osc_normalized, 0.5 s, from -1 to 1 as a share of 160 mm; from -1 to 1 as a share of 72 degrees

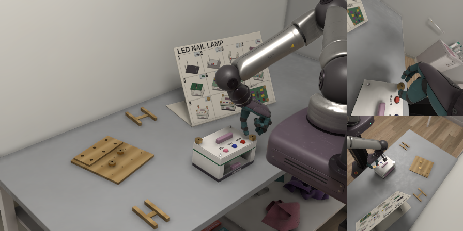R 376 -121 123, 0 0 -100, -43 -90 0, 29, tips 15 25 124, 24 69 125, 6 69 125, -10 40 63, -21 39 58. Base. Camera -356 961 891, 62 -61 -49, -69 -73 3

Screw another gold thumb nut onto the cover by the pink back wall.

[0.344, 0.279, 0.185, 0.002, 0.000, 0.234, 0.39, 0.000, 0.000, 0.000, 0.000, 0.000, 0.000, 0.000, 0.000, 0.000, 0.000, 0.000, 0.015, -0.002, 0.006, 0.004, 0.000, 0.000, 0.000]
